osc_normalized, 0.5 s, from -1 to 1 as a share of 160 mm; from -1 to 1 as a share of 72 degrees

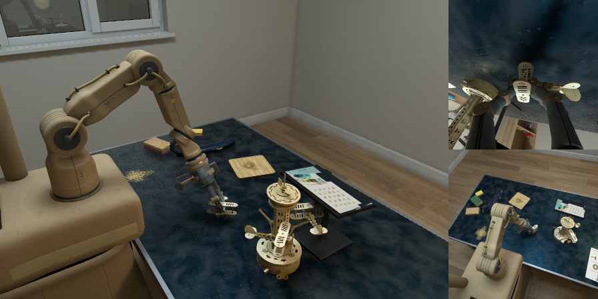R 406 -88 808, 25 -42 -87, 45 85 -27, 13, tips 0 -17 122, 10 4 123, -10 17 124. Camera -6 -786 1399, 47 76 -46, 85 -53 -1

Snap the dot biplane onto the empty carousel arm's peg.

[-0.001, 0.000, 0.064, 0.000, 0.000, 0.000, 1.00, 0.000, 0.000, 0.000, 0.000, 0.000, 0.000, 0.000, 0.000, 0.000]
